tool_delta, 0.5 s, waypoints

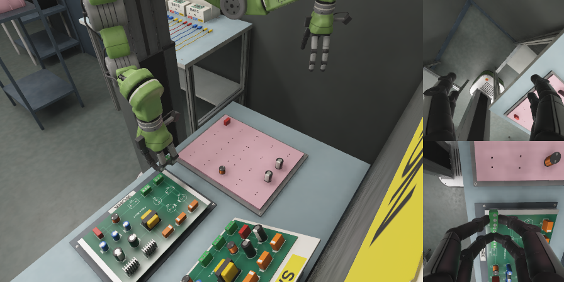R -164 611 521, 1 100 1, 78 0 -63, 8, tips 18 -11 145, 18 13 146, -18 5 146, -18 -4 146. L 329 490 881, 0 100 0, -5 0 -100, 126, tips 18 74 147, 18 -74 147, -18 -74 147, -18 74 147. Base. Camera 682, -2 71 70, 100 3 0

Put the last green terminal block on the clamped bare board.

R382499508500499500492t500530480i500457468m500458464r500542464 L500500500 B500500500
